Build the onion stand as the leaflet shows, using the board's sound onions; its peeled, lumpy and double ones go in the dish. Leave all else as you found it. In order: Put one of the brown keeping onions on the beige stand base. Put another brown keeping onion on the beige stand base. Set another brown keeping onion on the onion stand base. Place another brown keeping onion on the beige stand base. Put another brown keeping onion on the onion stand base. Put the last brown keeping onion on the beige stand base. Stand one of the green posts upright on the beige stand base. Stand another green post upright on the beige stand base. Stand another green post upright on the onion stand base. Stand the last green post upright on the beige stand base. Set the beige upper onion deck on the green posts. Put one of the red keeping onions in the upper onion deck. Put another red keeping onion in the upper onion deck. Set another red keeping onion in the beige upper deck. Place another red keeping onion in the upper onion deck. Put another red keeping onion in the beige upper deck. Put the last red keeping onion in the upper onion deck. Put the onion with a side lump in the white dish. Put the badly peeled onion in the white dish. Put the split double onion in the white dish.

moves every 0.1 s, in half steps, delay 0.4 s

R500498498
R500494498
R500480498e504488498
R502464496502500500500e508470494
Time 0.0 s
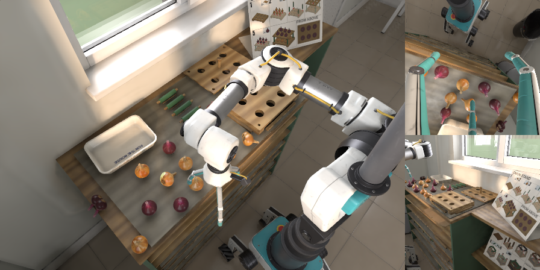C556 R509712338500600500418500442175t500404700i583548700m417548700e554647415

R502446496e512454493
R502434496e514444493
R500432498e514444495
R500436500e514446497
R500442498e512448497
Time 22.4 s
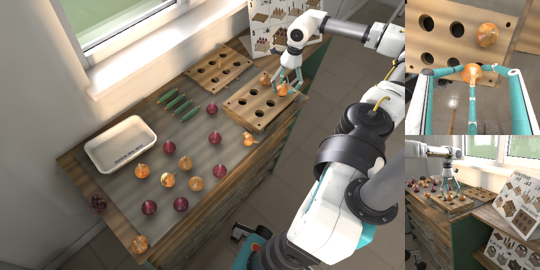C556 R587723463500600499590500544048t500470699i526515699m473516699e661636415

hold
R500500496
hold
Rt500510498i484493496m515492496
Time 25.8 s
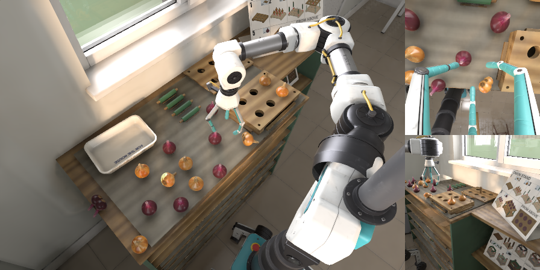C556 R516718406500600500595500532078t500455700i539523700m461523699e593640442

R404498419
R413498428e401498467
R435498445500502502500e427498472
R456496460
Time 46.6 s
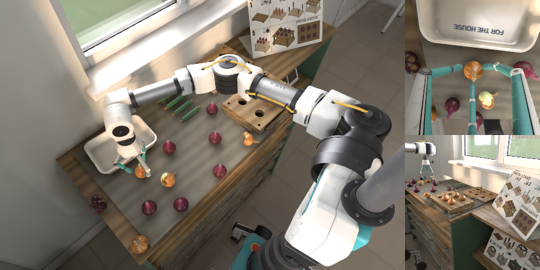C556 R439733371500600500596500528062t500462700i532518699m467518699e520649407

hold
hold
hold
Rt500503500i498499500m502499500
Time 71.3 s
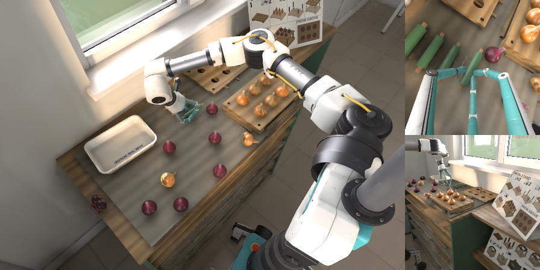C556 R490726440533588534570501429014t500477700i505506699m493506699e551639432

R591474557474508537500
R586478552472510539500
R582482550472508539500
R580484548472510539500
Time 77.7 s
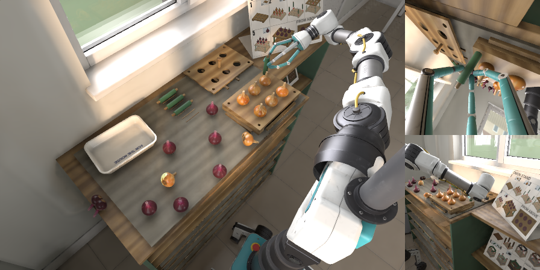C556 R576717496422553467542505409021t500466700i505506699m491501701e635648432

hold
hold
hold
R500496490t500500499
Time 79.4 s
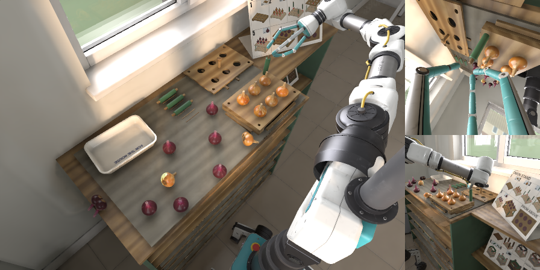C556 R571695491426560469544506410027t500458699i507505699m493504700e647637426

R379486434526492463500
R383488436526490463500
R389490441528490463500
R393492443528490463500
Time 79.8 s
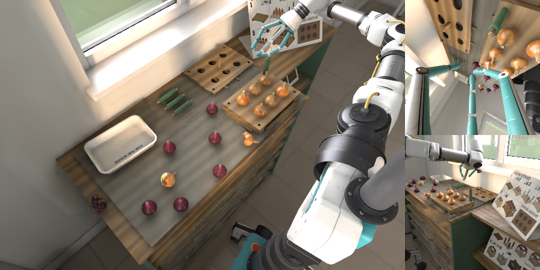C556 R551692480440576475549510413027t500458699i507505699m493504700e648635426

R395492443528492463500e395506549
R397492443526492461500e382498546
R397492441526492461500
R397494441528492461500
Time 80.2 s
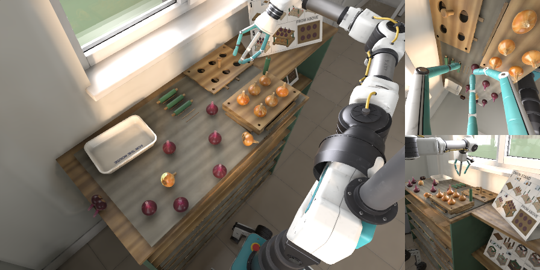C556 R532692471460590485556512418027t500458699i507505699m493504700e635638433

R395496441528490461500
R393498441528490461500
R389502439528490463500
R387508436528492463500
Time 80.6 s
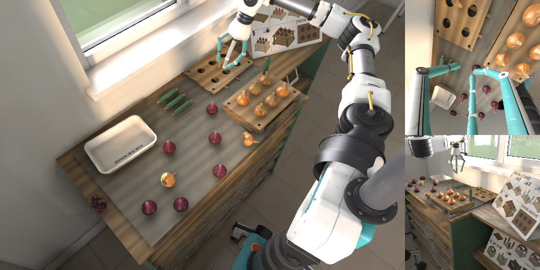C556 R518691463479598497562511422027t500458699i507505699m493504700e613637440

R385522434526492463500e319482473
R385536432526492463500e316472455
R393560439526492467500e327488444
R405576445523492471500e347508436
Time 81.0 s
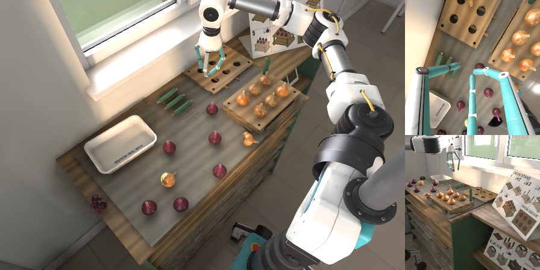C556 R500692454502599513569508428027t500458699i507505699m493504700e583634441

R428602456519494475500e373536438
R446616467515494481500
R469620480511496487500
R488612491508496492500
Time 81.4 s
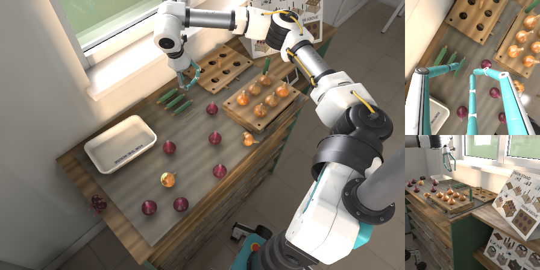C556 R482699445522593528573503432027t500458699i507505699m493504700e551632432

R500586498
R504558502
R504526502
R504510500
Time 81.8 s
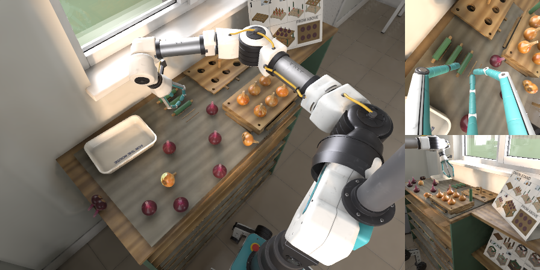C556 R473719440532587536575500434027t500458699i507505699m493504700e537641424

hold
R500498496500500500500
hold
R500496496
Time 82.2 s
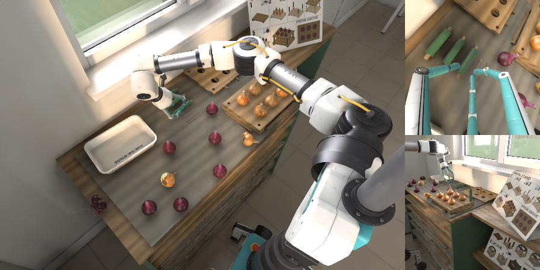C556 R474729441533587538576500435027t500458699i507505699m493504700e537645423

hold
hold
hold
hold
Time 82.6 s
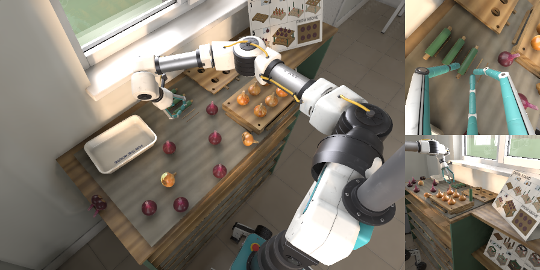C556 R474729441532587538576500435027t500458699i507505699m493504700e537645423

R502498500
R502498502
hold
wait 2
R500504502500504500500
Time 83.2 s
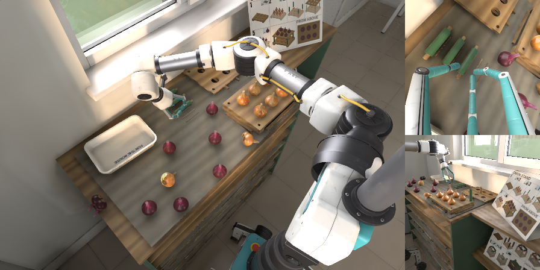C556 R474729441532587538576500435027t500458699i507505699m493504700e537645423

R502514508500508500500
R505530516500512500500
R509542522502512500500
R511542521502510500500
R509532512
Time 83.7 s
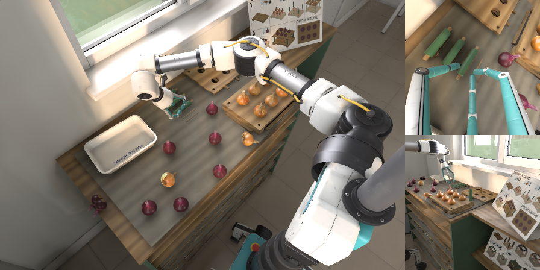C556 R474730442533587537575500434027t500458699i507505699m493504700e536645423

R508516504
hold
hold
hold
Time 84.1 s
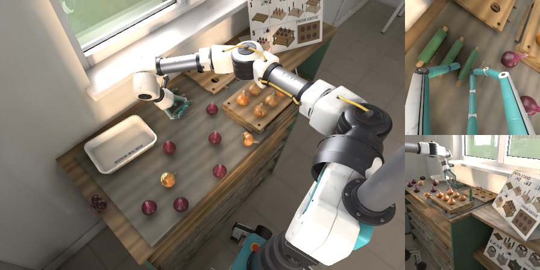C556 R475737446536586535570500429027t500458699i507505699m493504700e536649422

Rt500509500i498499500m502499500
Rt500508501
Rt500508501
Rt500508501
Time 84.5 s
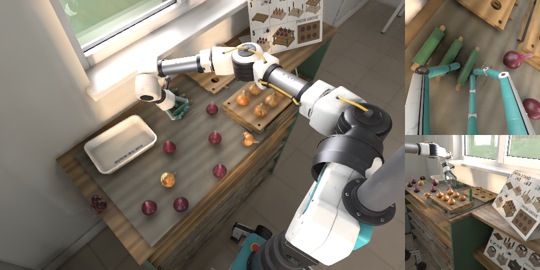C556 R476738446536586535570500429027t500458699i507505699m493504700e536650422

Rt500509500
Rt500510500
Rt500511499
Rt500512498m501499499
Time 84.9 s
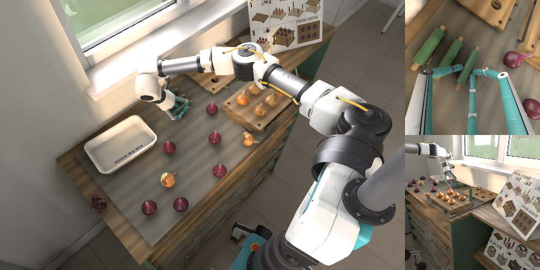C556 R476738446536586535570500429018t500468700i506504699m494504700e536650422

Rt500514497m501498499
Rt500515496i499498500m502496498
Ri499497500m503494498
Rt500515496i499495499m503492497
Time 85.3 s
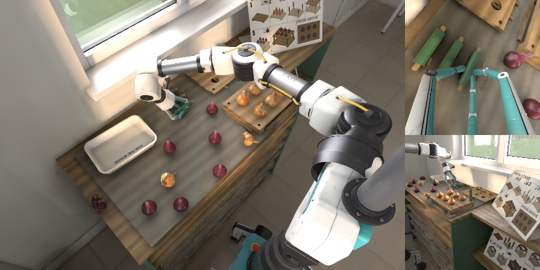C556 R476738446535586536570501429015t500474701i506504700m494505700e536649422

Ri499494499m504490497
R502498494
R504486494
R508472496498500500500
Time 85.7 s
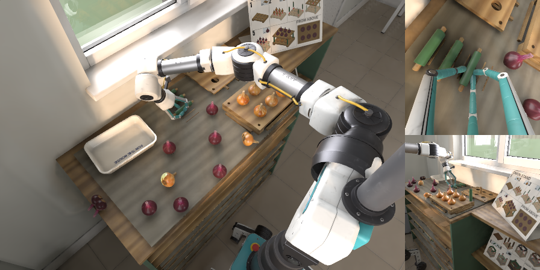C556 R476738446535586536570501429014t500476700i506505700m494505700e536649422

R524446499494498502500t500506499i499499499m500497500
R544430506490496506500t500510498i499497498m501496499
R558428509479492511500t500512497i499496498m501494499
R564440511469488515500t500513497i499494498m503491498
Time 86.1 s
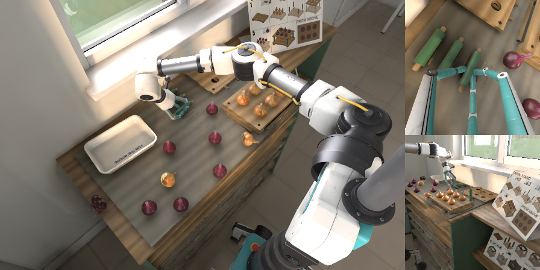C556 R476736446535587536570500429014t500476700i506504700m494505700e537649423

R562454511461486516500t500514496i498491498m503488497
R554464511459484518500i498489499m505486497
R548472510461484518500
R546476510461484518500
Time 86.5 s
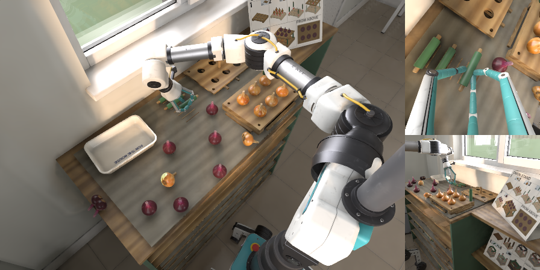C556 R485725447528593525574496433014t500477700i506506699m494506700e551643432

R544478510461486518500
R542478510459486518500
R540482510459484518500
R540482510461484518500
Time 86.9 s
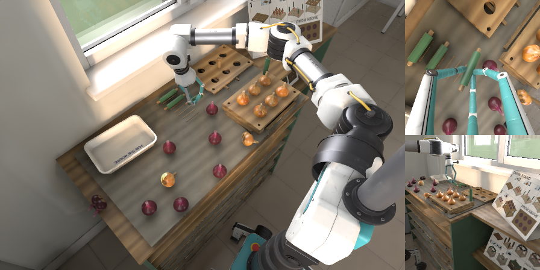C556 R492721448517598507581490441013t500476700i506504700m494505701e569642439

R540484510461484518500
R538484510461484520500
R538486510461484520500
R538486510461486520500
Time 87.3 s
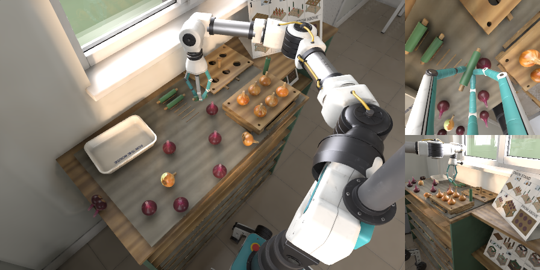C556 R498718449507598484587486452013t500476700i506504700m494505701e581645441

R540488510461486518500
R540488510461484518500
R542488510461484518500
R542488508461484518500
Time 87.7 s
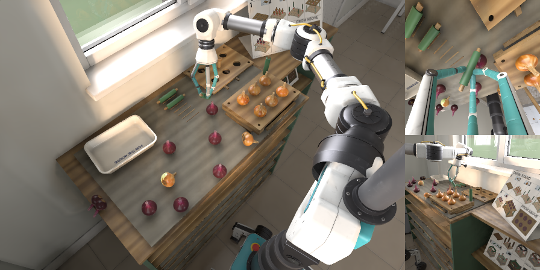C556 R504716450498592462592487464013t500476700i506504700m494505701e588648441

R544488508461484518500
R546488506461484518500
R542488506467488514500
R538488504473490511500
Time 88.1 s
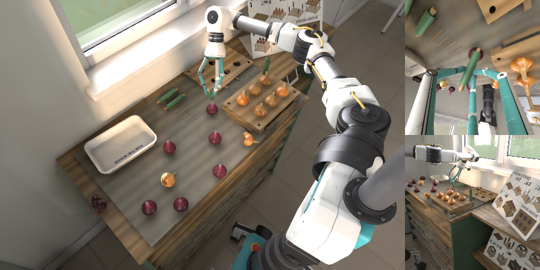C556 R511713451493580441596490476013t500476700i506504700m494505701e589652441

R532490500480490509500e476492499
R532490500482492509500e480472503
R542486504486494507500e492458506
R558482509488496507500e502454508
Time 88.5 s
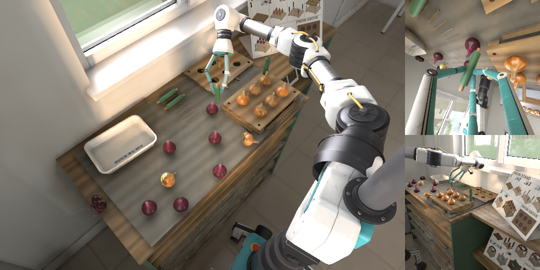C556 R518711451492565425599495485013t500476700i506504700m494505701e586656440

R558488507490496506500e506466502
R540502502
R518510497
hold
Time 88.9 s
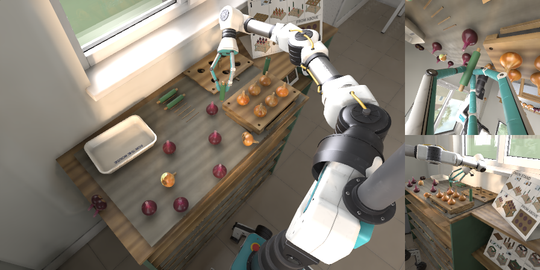C556 R526708452492556418600500490013t500476700i506504700m494505701e586649441

hold
hold
hold
hold
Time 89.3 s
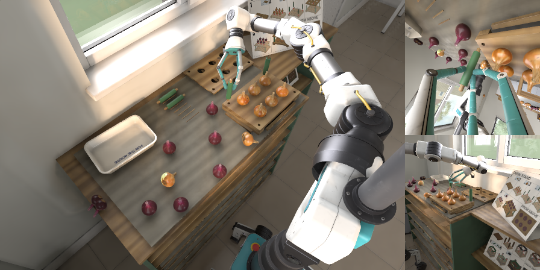C556 R530709453492554416600500491013t500476700i506504700m494505701e587647441

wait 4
R500500494500500498500
R500506496498500496500e468502496
R502508500498500494500e456496496
R502508502500500494500e454492498
R502506504e458496496
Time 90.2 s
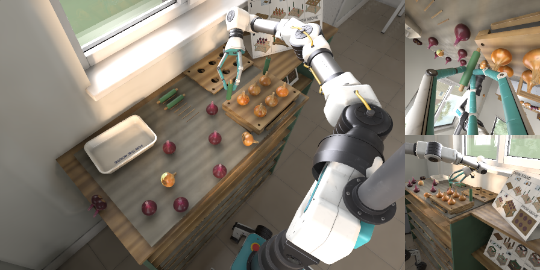C556 R530710453493554416600499491013t500476700i506504700m494505701e587647441

R502508498
R502508494
R503508488500500498500
R503506486
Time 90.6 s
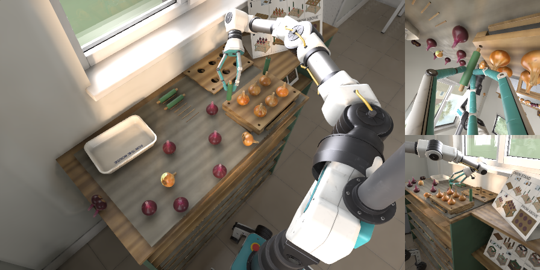C556 R530711454494554416600497491013t500476700i506504700m494505701e581644441

R503508488e494528498
R502508492e496532496
R504510496e492536494
R504510496e490534494
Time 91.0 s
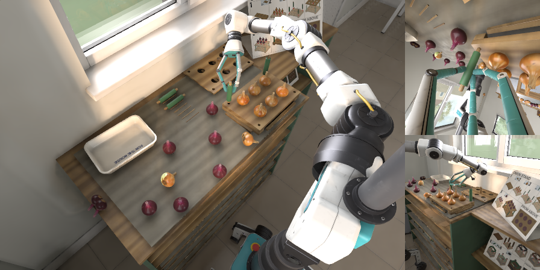C556 R530713453495554416600496491013t500476700i506504700m494505701e580644441

R502510494
R500510492
R500506494
hold
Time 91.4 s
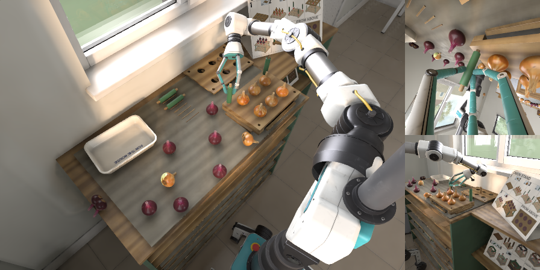C556 R530716454495554416599496491013t500476700i506504700m495505701e580647441

R502498494
hold
hold
hold
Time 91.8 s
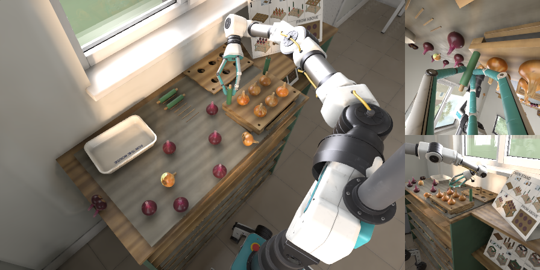C556 R530717453495554416600496491013t500476700i506504700m494505701e580649440

hold
R502498492
R502498490
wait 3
Rt500490500i500500501m497500498
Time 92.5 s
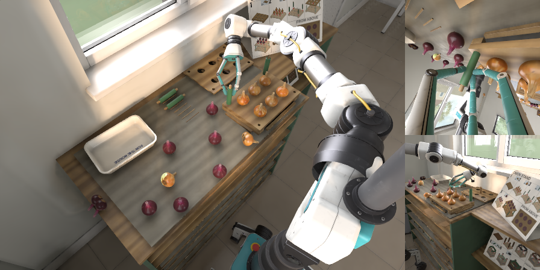C556 R530718453495554416600496491013t500476700i506504700m494505701e580649440

Ri500500501m494501499
Rt500490500i500501500m494501499
Rt500490500i500501499m497501500
Rt500491500i501500499m502500500
Rt500493499i501500499m504499500
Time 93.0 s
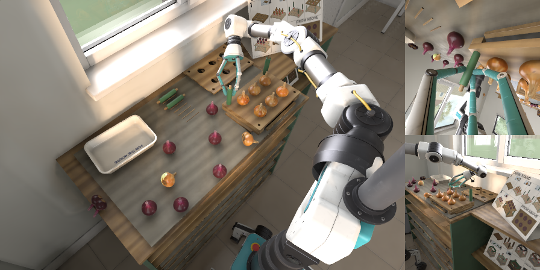C556 R530718453495554416600496491016t500471700i506503701m493504700e580648441

Rt500498499
hold
Ri501501500
hold
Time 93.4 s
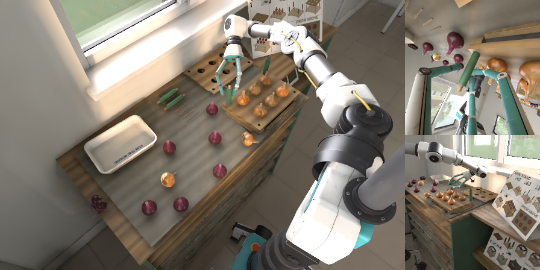C556 R530718453495554416600496491027t500458700i506504700m490505699e580648441

hold
R506496492
R508494494502500500500e506512496
R508484500512500499500e522490503
R506472510524500499500e540466506
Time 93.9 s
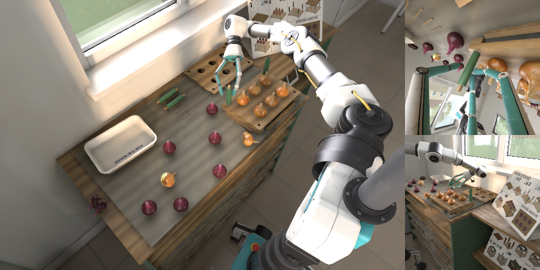C556 R530718453495554416600496491027t500457699i507505700m492504699e580648441

R503460520536500498500e552446507
R503452524540500498500
R503452518530500497500
R502452506
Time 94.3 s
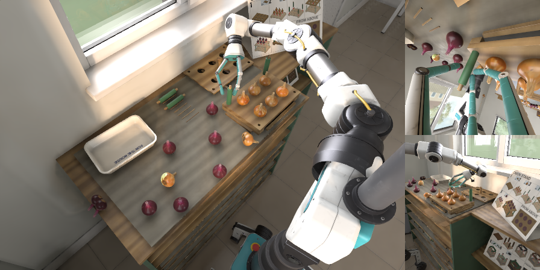C556 R531716454495558419599496491027t500457699i507505700m492504699e585645441

R500436498506502498500
R496412496504502498500
R492386494508504496500
R483378489514506495500
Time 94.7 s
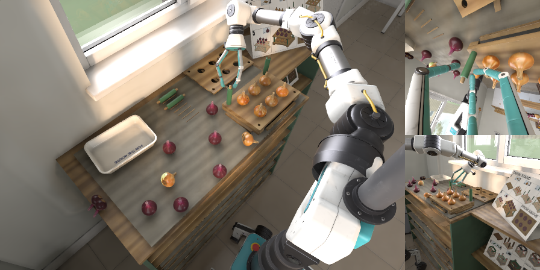C556 R531710459496573431599496490027t500457699i507505700m492504699e593636442

R451400484522510491500
R417432478529514487500
R393464475533516484500e440452493
R383482472537516482500e426452490
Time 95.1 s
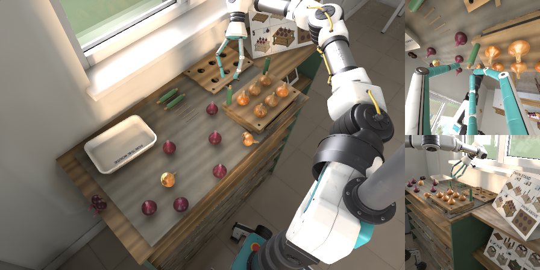C556 R530693459495576435599495487027t500457699i507505700m492504699e597628442

R387490472537518482500e422458488
R393492473539518484500e422472488
R399494475539518484500e423476484
R401496475539518484500
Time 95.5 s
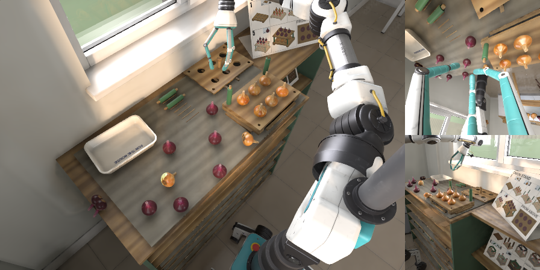C556 R511685456499588453596489476027t500457699i507505700m492504699e590619440

R403496475539518484500
R403496475539518484500
R405496475539518484500e396484461
R403496475539518484500e388492453
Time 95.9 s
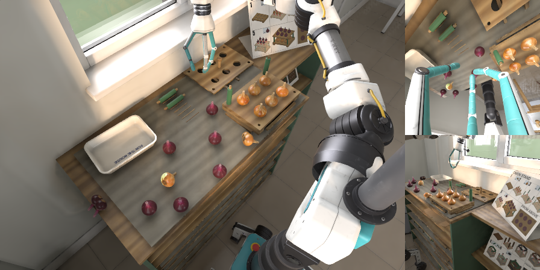C556 R496686454503596472592486465027t500457699i507505700m492504699e576613438

R401496475539518484500
R403502477541518484500
R421530478541518484500
R443566481541518484500e402542447
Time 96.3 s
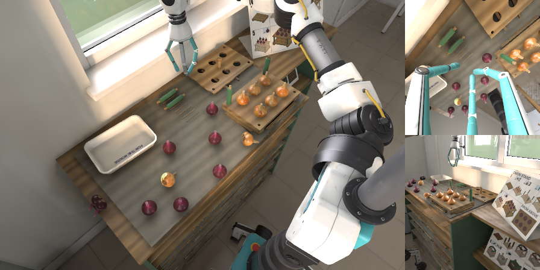C556 R480686451511599493586487452027t500457699i507505700m492504699e558609431

R465600486539516484500
R479620489537516484500e432578463
R488628491533514486500
R494630492529512489500
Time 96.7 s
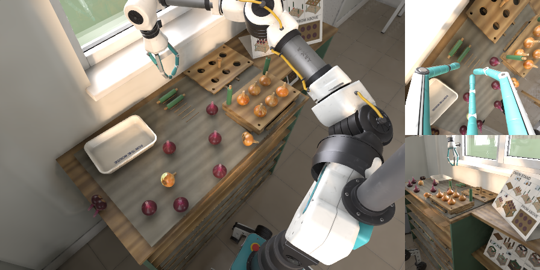C556 R466690449522596515579491440027t500457699i507505700m492504699e537611419

R498622494520508493500
R502608496514506495500e469586476
R504582500e483572485
R506554500e494556496
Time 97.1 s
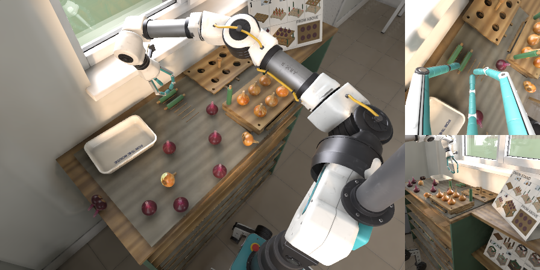C556 R463714450533589532572498431027t500457699i507505700m492504699e526624413

R506526500e500530500
hold
R502500498
hold
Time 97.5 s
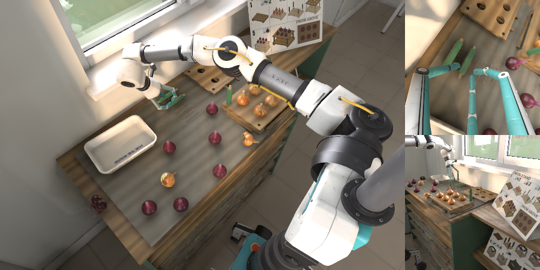C556 R463728450536587535571499429027t500457699i507505700m492504699e522636410

hold
hold
hold
hold
